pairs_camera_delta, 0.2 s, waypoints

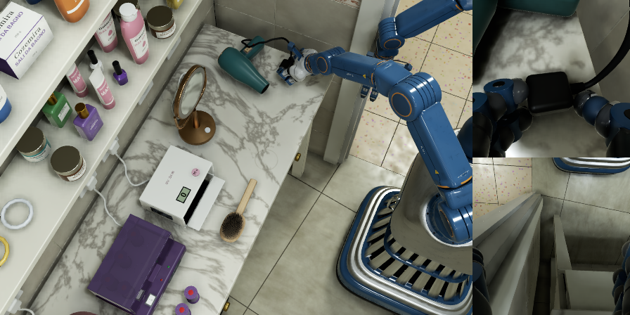R 444 -255 1810, 3 43 90, -43 82 -37, 115, tips 0 -72 116, 15 70 117, -15 70 117. L 176 -291 1825, -44 -8 89, 56 -80 21, 37, tips 0 31 116, 16 -28 117, -14 -29 118. Camera 1577, -3 -43 -90

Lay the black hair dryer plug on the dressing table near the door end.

R: position x=+0 y=+0 z=+0 | L: position x=+0 y=+0 z=+1 rotation rx=-0.5 ry=+0.0 rz=+0.1 grip=+4 thumb thumb_x=+0 thumb_y=+3 thumb_z=+0 index index_x=+0 index_y=-2 index_z=+0 middle middle_x=+0 middle_y=-3 middle_z=+0
